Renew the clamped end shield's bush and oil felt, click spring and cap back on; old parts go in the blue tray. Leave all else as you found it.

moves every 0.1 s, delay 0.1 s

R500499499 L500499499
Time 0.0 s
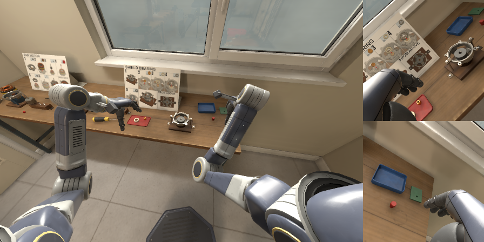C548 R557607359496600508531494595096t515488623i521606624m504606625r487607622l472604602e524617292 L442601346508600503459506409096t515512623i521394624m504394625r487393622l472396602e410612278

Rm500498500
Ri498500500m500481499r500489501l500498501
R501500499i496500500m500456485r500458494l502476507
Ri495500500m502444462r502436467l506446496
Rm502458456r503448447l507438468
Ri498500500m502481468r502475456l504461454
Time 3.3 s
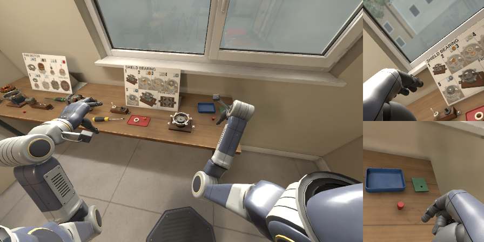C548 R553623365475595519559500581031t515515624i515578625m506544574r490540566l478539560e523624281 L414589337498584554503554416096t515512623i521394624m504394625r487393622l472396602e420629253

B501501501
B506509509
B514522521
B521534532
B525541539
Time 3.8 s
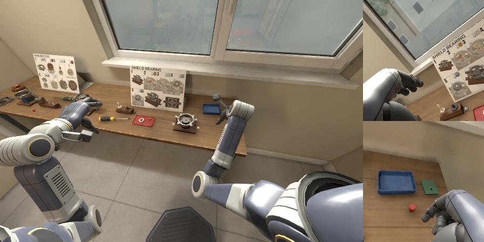C547 R552623366474595519559500581031t515515624i515579625m506544574r490540566l478539560e523624281 L413589338497584555503555416096t515512623i521394624m504394625r487393622l472396602e420629254

B526543541
B524539537
B518529527
B509514514
hold
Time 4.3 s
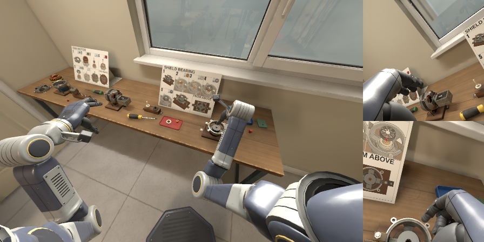C548 R554623364475595518559500581031t515515624i515579625m506544574r490540566l478539560e527623279 L415590337498584554504554416096t515512623i521394624m504394625r487393622l472396602e424629252

R507500498
hold
hold
hold
hold
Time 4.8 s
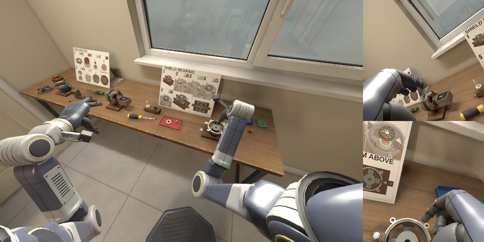C547 R553623365475595519559500581031t515515624i515579625m506544574r490540566l478539560e523624281 L414589337498584554503554416096t515512623i521394624m504394625r487393622l472396602e420629253

hold
hold
hold
R500501500500500499500
R500506502497500496500
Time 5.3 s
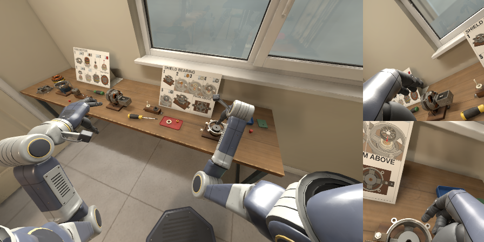C547 R553623365475595519559500581031t515515624i515579625m506544574r490540566l478539560e523624281 L414589337498584554503554416096t515512623i521394624m504394625r487393622l472396602e420629253

R500512504494500492500
R500516506492501489500
R500519507491501488500
R499521505491501488500
R499523503493501490500
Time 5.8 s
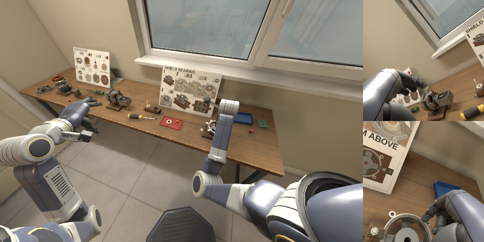C548 R554631368492600505560500580031t515515624i515579625m506544574r490540566l478539560e523623282 L414589337498584554503554416096t515512623i521394624m504394625r487393622l472396602e420629253

R500525502496500494500
R501525500
R501520499
R500514499
R500507499
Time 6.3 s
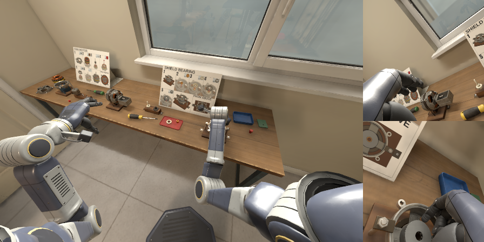C548 R554644369500600500560500580031t515515624i515578625m506544574r490540566l478539560e525626278 L414589337498584554503554416096t515512623i521394624m504394625r487393622l472396602e420629253

hold
Ri500502500
hold
R501501499t500504500i500501500
Rt500505500
Rt500501500
Rt500510499i501489499m500500499r500500499l501500499
Rt501521496i502478496m500500497r500500497l501500497
Rt503530493i504470492
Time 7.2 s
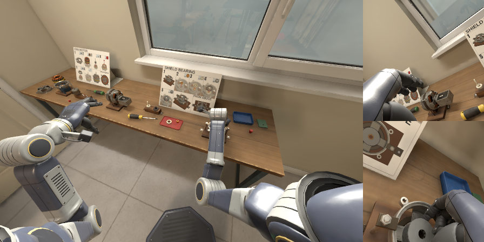C547 R553645369500600500560500580028t515517624i515577625m506544574r490540566l478539560e526626277 L414589337498584554503554416096t515512623i521394624m504394625r487393622l472396602e420629253

Rt503530492m500500497r500500497l501500497
R501500499t503532491i504471491m500500497r500500497l501501497
Rm500500497
Rm500500497r500500497l500500498
Rm500500497r500501497l500500498
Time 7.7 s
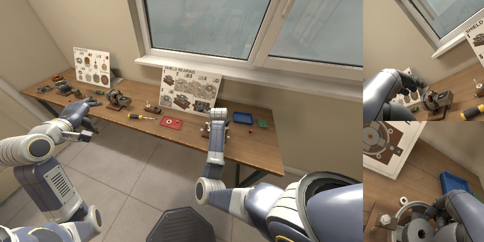C547 R554645369500600500560500580026t515518624i516575625m506544569r490540561l479540555e526626277 L414589337498584554503554416096t515512623i521394624m504394625r487393622l472396602e420629253

hold
R501498500m500500497r500501498l500501498
R501495500
R500493500
R500489500t503531491m500501498r500501499l500501499
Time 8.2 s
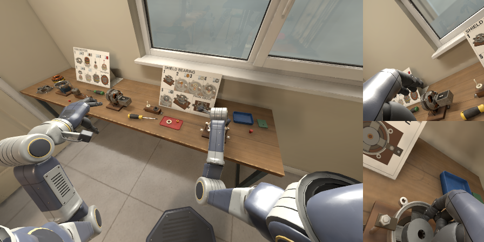C548 R554645368500600499560501580026t515518624i516575625m506544565r490541558l479540552e526626277 L414589337498584554503554416096t515512623i521394624m504394625r487393622l472396602e420629253

R501478499501501501500
R506473496501502502500
R521476492502504503500r499501499
R536481486504506504500
R546489482504506505500e507500505
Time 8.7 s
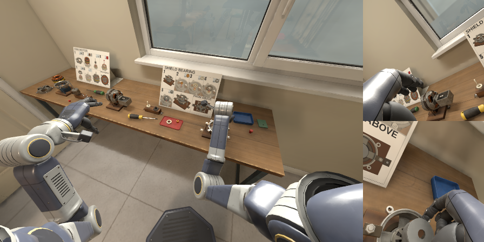C547 R558634367497600502563500578027t515518624i516575625m506545563r490542557l478541551e525624282 L414589337498584554503554416096t515512623i521394624m504394625r487393622l472396602e421629253

R550497480503507504500
R550501481501507501500
R549505482499507499500
R542518484498507498500
R534532487496507496500t504531491
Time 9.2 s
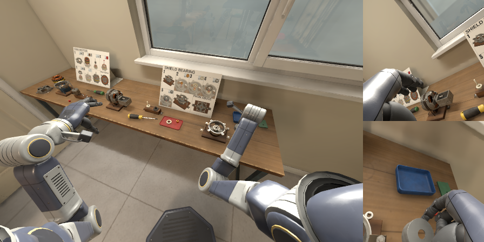C547 R584632358493600507573500569027t515518624i516575625m506545563r490542556l478541551e530625284 L414589337498584554503554416096t515512623i521394624m504394625r487393622l472396602e420629253

R523540491495506496500
R512543495496505496500
R505535498498503497500
R501523499
R500511499
